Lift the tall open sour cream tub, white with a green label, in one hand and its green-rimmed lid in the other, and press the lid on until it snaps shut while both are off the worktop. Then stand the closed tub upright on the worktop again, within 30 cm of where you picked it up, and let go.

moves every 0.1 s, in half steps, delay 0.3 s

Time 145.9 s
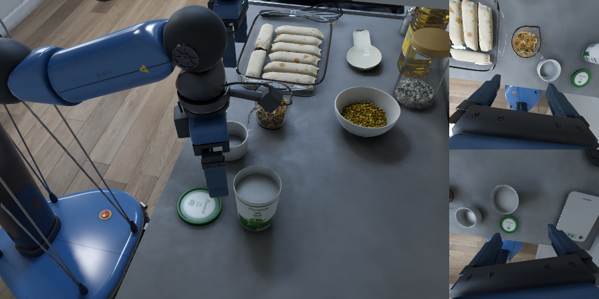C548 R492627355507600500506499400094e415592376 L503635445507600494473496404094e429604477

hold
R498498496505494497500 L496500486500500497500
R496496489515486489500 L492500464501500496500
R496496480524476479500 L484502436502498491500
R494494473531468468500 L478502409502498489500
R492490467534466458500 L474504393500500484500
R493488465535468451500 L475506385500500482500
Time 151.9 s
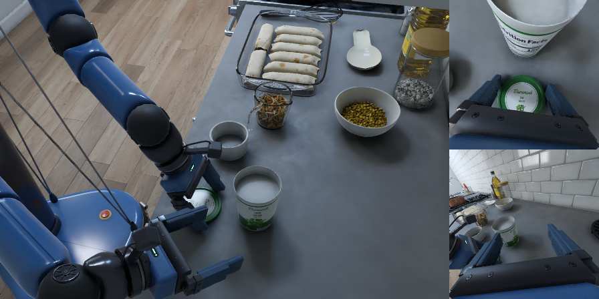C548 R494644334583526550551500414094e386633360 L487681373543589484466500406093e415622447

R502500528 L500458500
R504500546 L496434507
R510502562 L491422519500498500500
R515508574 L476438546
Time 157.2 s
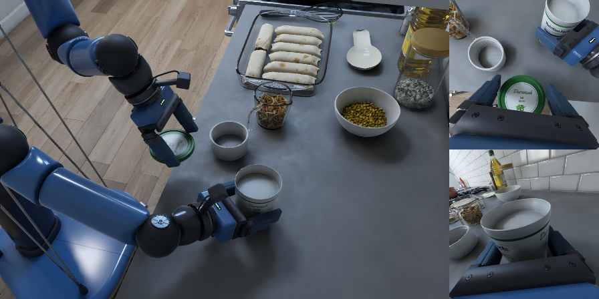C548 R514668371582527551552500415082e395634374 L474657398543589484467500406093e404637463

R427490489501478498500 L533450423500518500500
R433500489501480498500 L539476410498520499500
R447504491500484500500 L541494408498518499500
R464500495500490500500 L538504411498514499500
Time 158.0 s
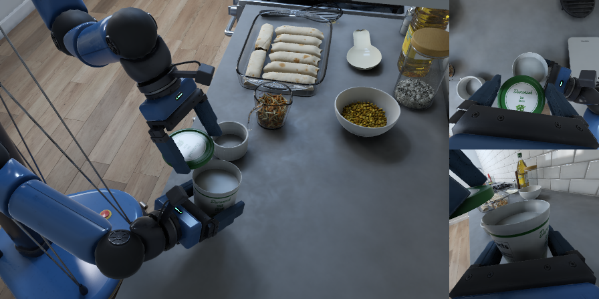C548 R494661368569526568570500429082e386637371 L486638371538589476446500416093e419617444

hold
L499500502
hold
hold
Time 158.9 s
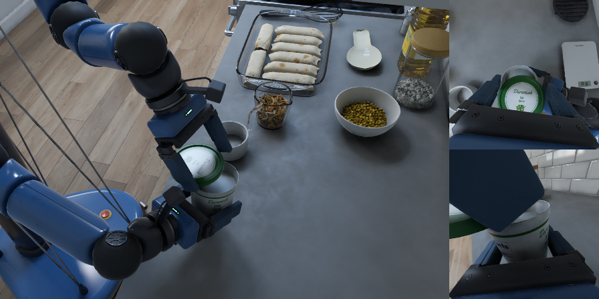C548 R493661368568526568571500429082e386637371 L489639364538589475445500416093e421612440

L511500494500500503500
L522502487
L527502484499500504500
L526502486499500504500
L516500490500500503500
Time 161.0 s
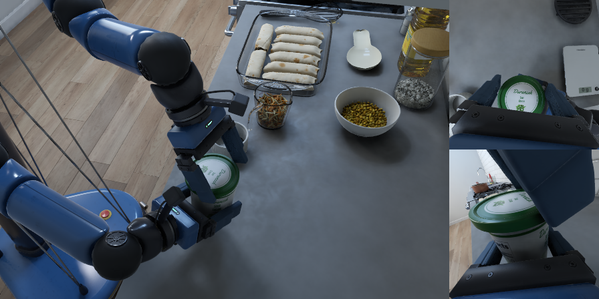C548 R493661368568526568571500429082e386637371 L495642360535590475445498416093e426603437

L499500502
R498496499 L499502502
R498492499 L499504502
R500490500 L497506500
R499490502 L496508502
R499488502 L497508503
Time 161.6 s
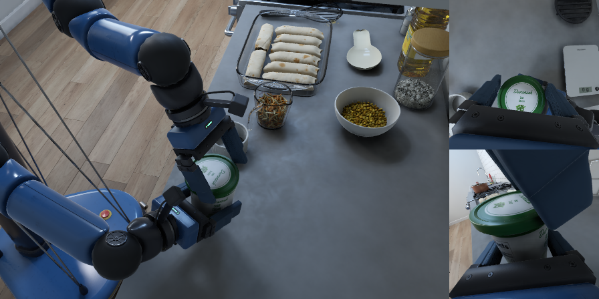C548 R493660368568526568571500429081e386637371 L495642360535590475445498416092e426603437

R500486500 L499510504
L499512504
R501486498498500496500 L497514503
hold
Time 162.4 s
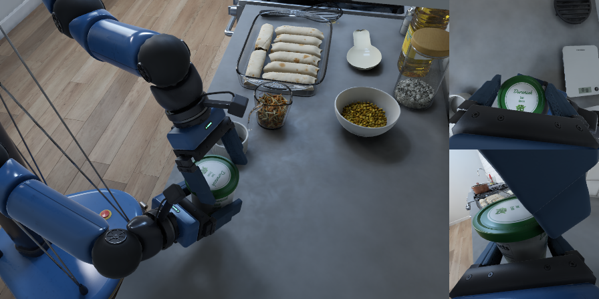C548 R493659368568526568571500429081e386637371 L495642360535590474445497416092e426604437

R497500500 L497504503
R497508500 L497492503500500500500
R496512502 L497484500492500506500
L494480500484500512500
L482488521488500511500
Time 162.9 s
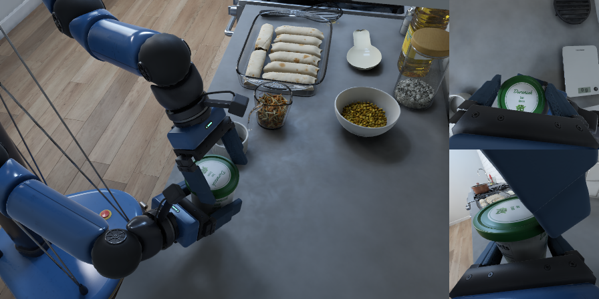C548 R493659368568526568571500429081e386637371 L495642360535590474445497416092e426604437

L469496542
L477500533
R497498500 L489498512
hold
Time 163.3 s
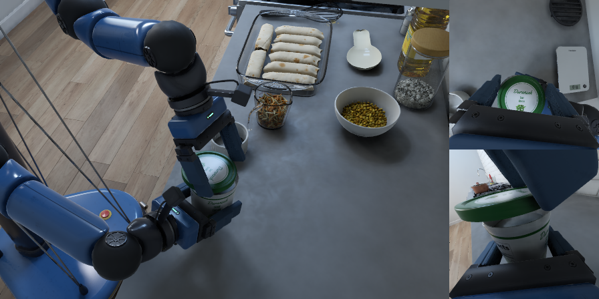C548 R493661368568526568571500429082e386637371 L493640363529590467446487417092e425610442

hold
L500500500
hold
L500498503
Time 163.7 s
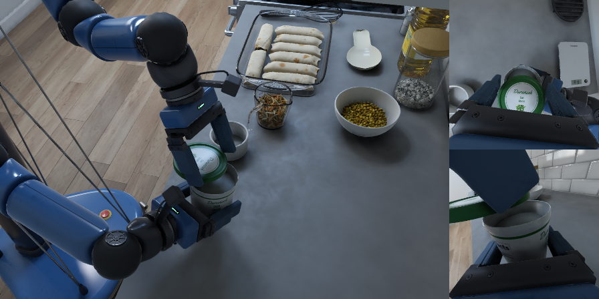C548 R493661368568526568571500429082e386637371 L490639366529590467446487417092e424612443

hold
hold
hold
L509502492
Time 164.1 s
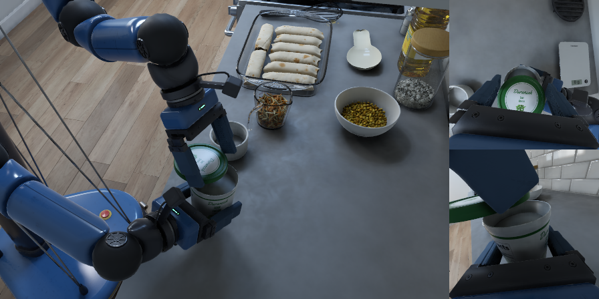C548 R493661368568526568571500429082e386637371 L491640366529590467446487417092e424612443

L520504486
L524506484
L520508486500500497500
L514508491
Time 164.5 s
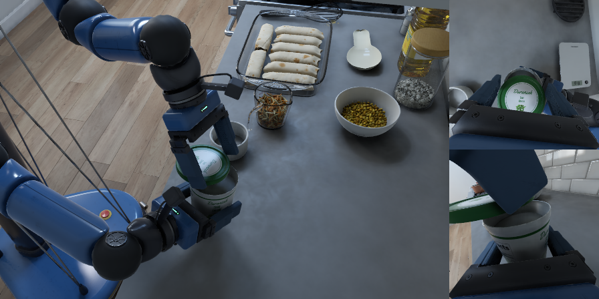C548 R493661368568526568571500429082e386637371 L493640364529590467446487417092e426609442

L505508494
L500508497
L497510500
L497510500
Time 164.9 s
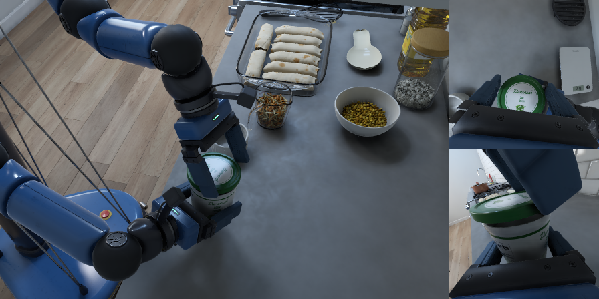C548 R493661368568526568571500429082e386637371 L497642362530590467446488417092e428606440

L497508500
L497504500
hold
L499500502
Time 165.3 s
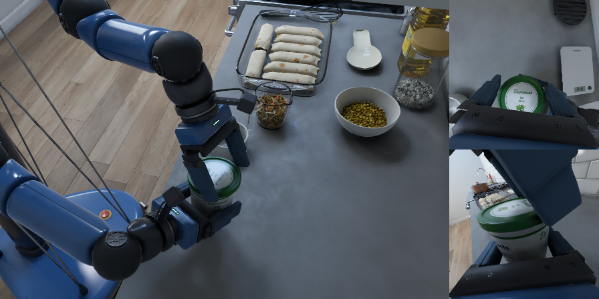C548 R493661368568526568571500429082e386637371 L496645362530590467446488417092e427606440

hold
R499496502500500500490 L499500502500500500490
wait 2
R500494500
R500492500 L499502502
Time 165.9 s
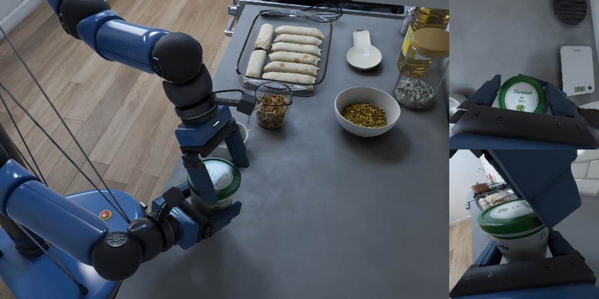C548 R493661368568526568571500429082e386637371 L496645362529590467446487417092e427606440

R500490500 L497506500
R500488500 L497512500
R500484500498500499500 L496516502
R502482501 L494520500
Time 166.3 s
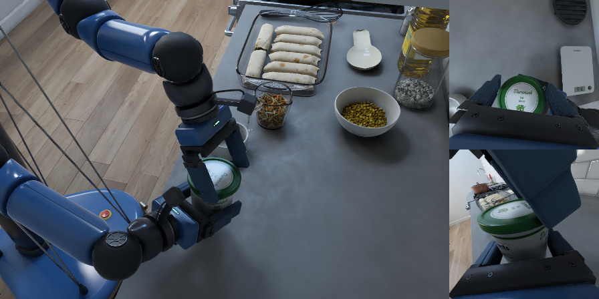C548 R493661368568526568571500429081e386637371 L496645362529590467446487417092e427606440

R502482501 L493522502
R503482500 L493522502
R503482500 L492522503
hold
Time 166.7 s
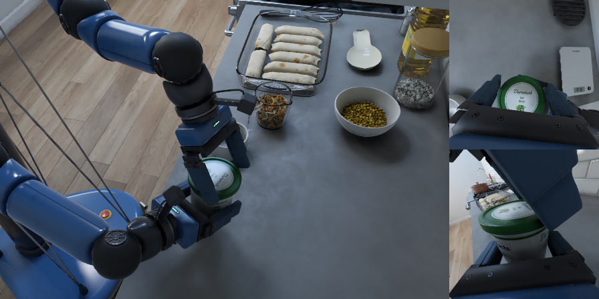C548 R493661368568526568570501429081e385638371 L497645361530589466446487417092e427607441

hold
hold
L493522502
R503482500 L494524500
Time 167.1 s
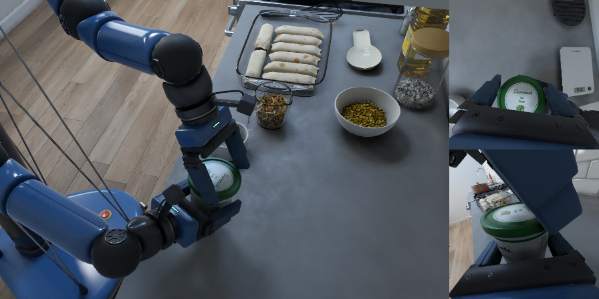C548 R493660369568526568571501429082e385638371 L496645361530589466446487417092e427607441

R503480500
R502478501 L493524502
hold
hold
hold
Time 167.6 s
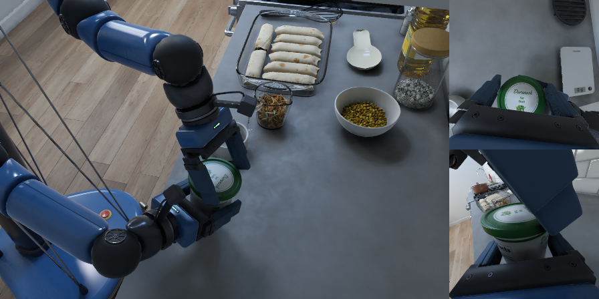C548 R493660368568527568570502429082e385638371 L497645361530589466446487417092e427606440

L493526502
R504480501
R504478501 L493528502
hold
hold
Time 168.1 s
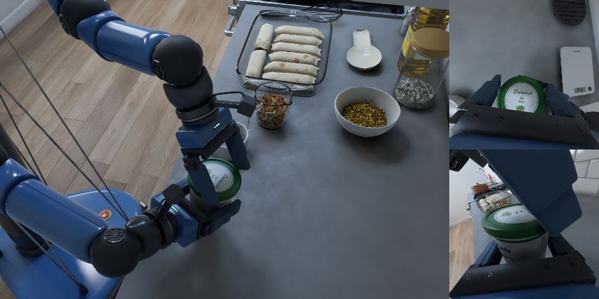C548 R493660369568527568570502429082e385638371 L497646361530589466446487417092e427607441

L492524501
hold
hold
R502490501 L494520500498500499500
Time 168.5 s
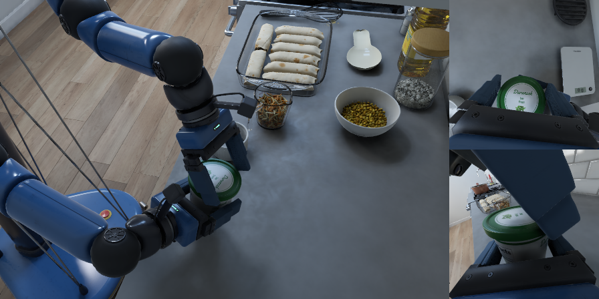C548 R493659369568526568570502429083e385638371 L497646361530589466446487417092e427607441

R500498500 L497516500498500496500
R500502500
R500504500 L498508499500500500510
hold
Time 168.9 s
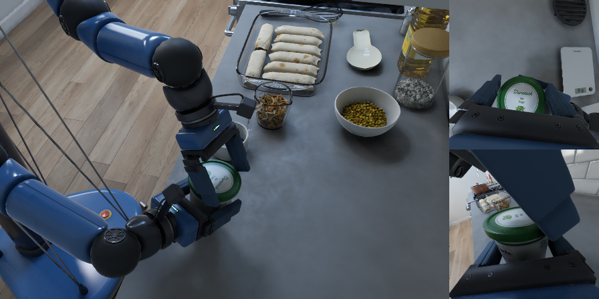C548 R493660368568526568570501429083e385638371 L497647361531589466446487417092e427607441

R497502500 L500500500
R499506502501500496500 L504484498
R499514502504500490500 L513466503
R497518500506500484500 L518456537498500496500
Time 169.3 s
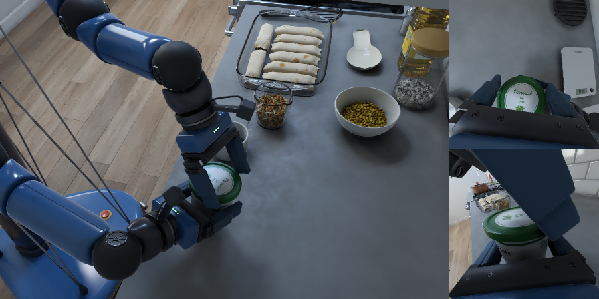C548 R493661368569526568570500429083e386637371 L497648361532588466446487417092e427608441

R497518500506500481500 L520458574495500493500
R499514502506500484500 L520464595494500492500
R500510503505502488500 L519468597492500491500
R500508503 L515474580494500492500
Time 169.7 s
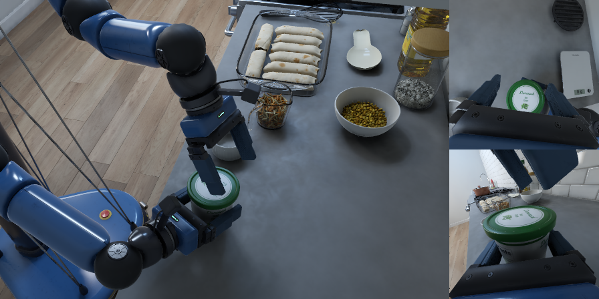C548 R493665368571515569570495429083e386637370 L500640368534587464446487417094e428611445

R499508502500500497500 L511482557
L503490530500500497500
R498500499
hold
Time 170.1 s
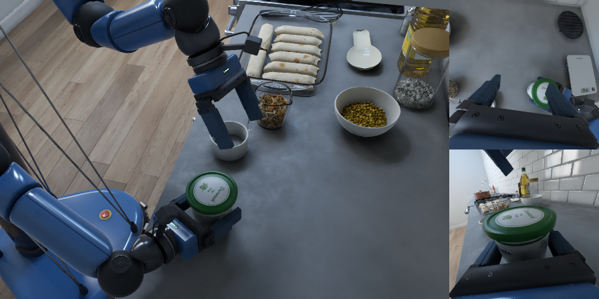C548 R493667369572510569569493428083e387636370 L504635384538583461445486418094e427619454

hold
R499500502500500500500 L500498503
hold
hold
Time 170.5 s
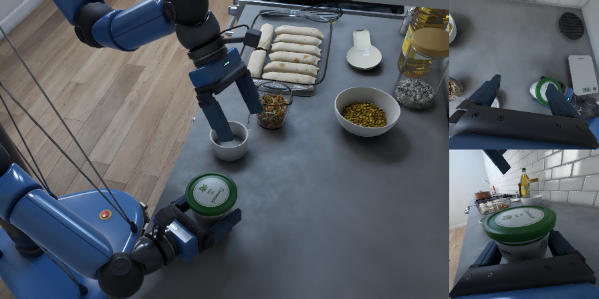C548 R493667368572510569569492428083e387636369 L504634386539583461445487418094e427621456

L502498501
hold
hold
hold
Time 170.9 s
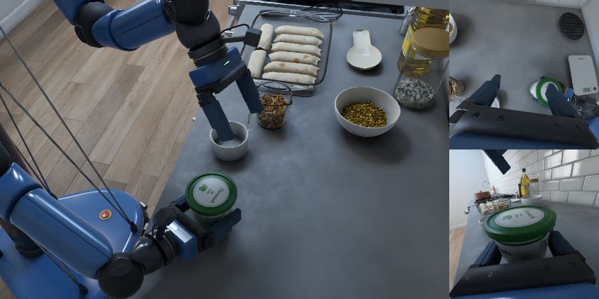C548 R493667368572509569569492428083e388636369 L504634387539583461445487418094e427621456

R500498500
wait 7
R500498500500500500512
hold
hold
hold
hold
L499500502
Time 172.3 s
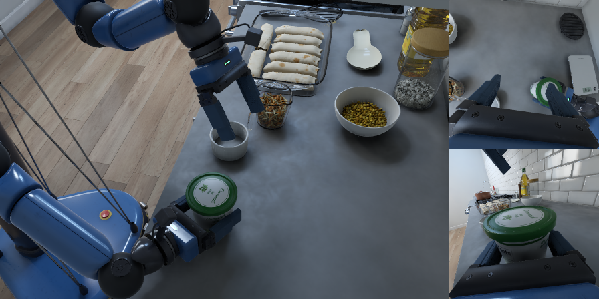C548 R493667368572509569569492428083e388636369 L505634387539583461445487418094e427621456

R496502499
R485500487
R470496474
R456492459499500502500
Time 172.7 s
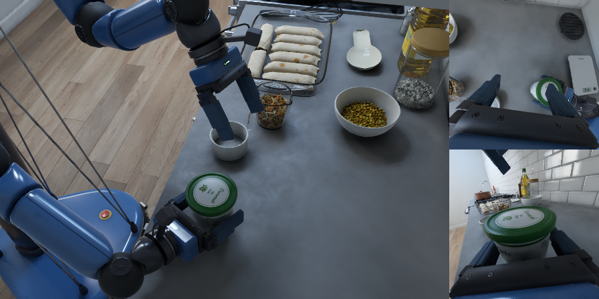C548 R493667368572509569569492428094e388636369 L504634387539583461445487418094e427621456

R448484450496500505500
R453476453491500516500
R464468466486500525500
R471466475482500530500
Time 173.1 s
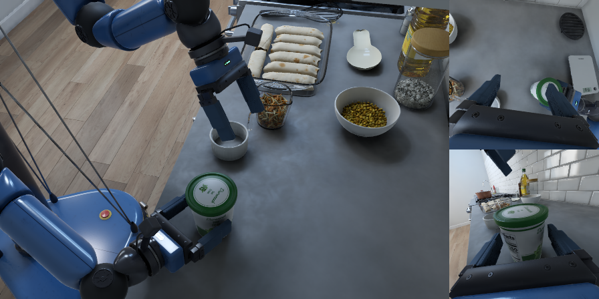C548 R484666360572512569569492428094e382638368 L505634387539583461445487418094e427621456

R479464479482500527500
R482466481486500522500
R486472485491500516500
R491484492
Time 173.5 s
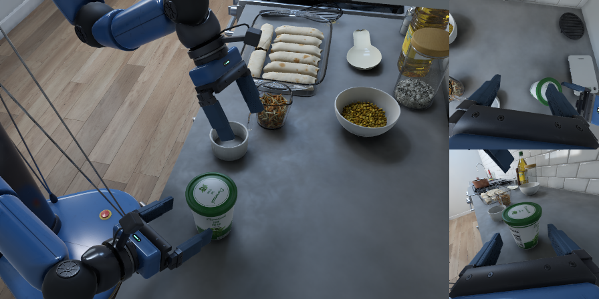C548 R478658353567534565570498429094e378639368 L504634387539583461445487418094e427621456

R497494497499500502500
hold
hold
hold
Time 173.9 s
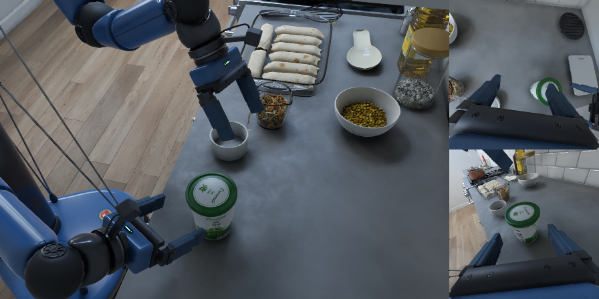C548 R476655351565542564570500429094e379639367 L504634387539583461445487418094e427621456

hold
R502498501 L498500499
hold
L498500499
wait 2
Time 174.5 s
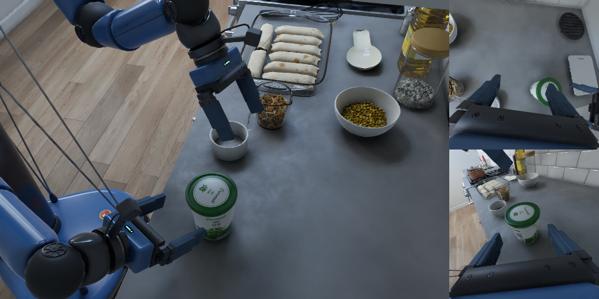C548 R476654351565542564570500429094e379639367 L504634387539583461445487418094e427621456

hold
hold
hold
hold
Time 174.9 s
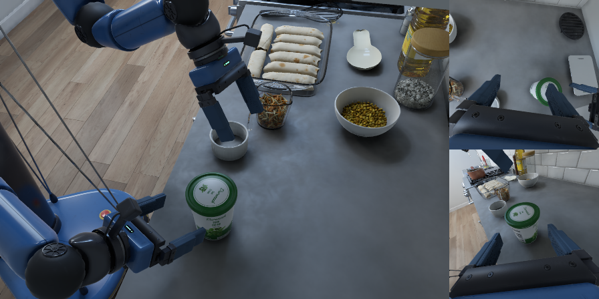C548 R476655351565542564570500429094e379639367 L504634386539583461445487418094e427621456

hold
hold
hold
hold
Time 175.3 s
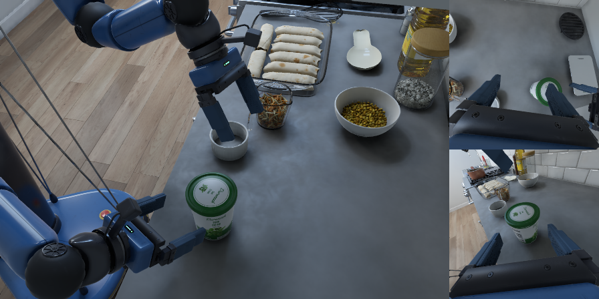C548 R476655351565542564570500429094e379639367 L504634386539583461445487418094e427621456

done
